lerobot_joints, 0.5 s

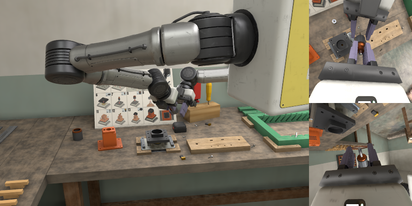R joints 62 4 -81 68 106 -72 101, 464 134 157, -48 52 -71, -73 -68 0, 37. L joints 76 62 -107 131 32 -36 47, 425 176 204, 47 -52 -71, -74 -68 0, 17. Torso joints 487. Base. Camera -525 550 564, 90 -29 -32, -31 -95 -2
{"right_j1.pos": 62.0, "right_j2.pos": 4.1, "right_j3.pos": -81.4, "right_j4.pos": 67.5, "right_j5.pos": 106.1, "right_j6.pos": -72.5, "right_j7.pos": 100.5, "right_grip.pos": 39, "left_j1.pos": 75.7, "left_j2.pos": 62.4, "left_j3.pos": -107.0, "left_j4.pos": 131.4, "left_j5.pos": 32.4, "left_j6.pos": -35.9, "left_j7.pos": 46.6, "left_grip.pos": 18, "t1.pos": 486.9, "forward.pos": 0.0, "left.pos": 0.0, "turn_left.pos": 0.0}

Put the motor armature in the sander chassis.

{"right_j1.pos": 71.9, "right_j2.pos": 9.7, "right_j3.pos": -92.9, "right_j4.pos": 86.6, "right_j5.pos": 92.1, "right_j6.pos": -70.2, "right_j7.pos": 121.1, "right_grip.pos": 39, "left_j1.pos": 90.6, "left_j2.pos": 54.1, "left_j3.pos": -114.2, "left_j4.pos": 120.9, "left_j5.pos": 67.6, "left_j6.pos": -51.1, "left_j7.pos": 37.3, "left_grip.pos": 0, "t1.pos": 485.5, "forward.pos": -0.1, "left.pos": 0.0, "turn_left.pos": 0.0}
